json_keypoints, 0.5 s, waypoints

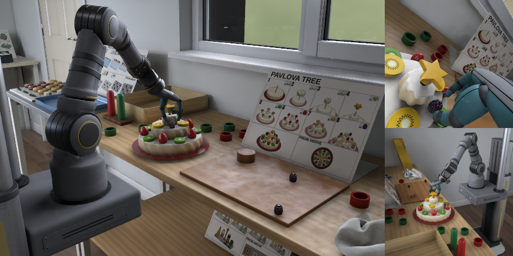R 485 161 124, 0 -1 -100, 87 -49 1, 18, tips 12 18 104, 13 61 105, 5 36 62. Base. Camera -300 -832 515, 63 71 -32, 75 -66 -1
{"arm": {"points": [484.2, 161.1, 243.7, 468.2, 169.8, 123.6, 501.0, 151.2, 123.8], "thumb": [12.3, 18.4, 104.3], "index": [12.7, 60.9, 105.5], "middle": [5.1, 36.4, 62.0]}, "base": [0.0, 0.0, 0.000]}

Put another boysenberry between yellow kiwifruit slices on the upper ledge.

{"arm": {"points": [521.7, -43.3, 232.2, 502.4, -38.4, 112.2, 540.9, -49.3, 112.3], "thumb": [12.4, 16.6, 104.3], "index": [12.1, 62.5, 105.4], "middle": [4.7, 36.6, 61.8]}, "base": [0.1, 0.0, 0.000]}
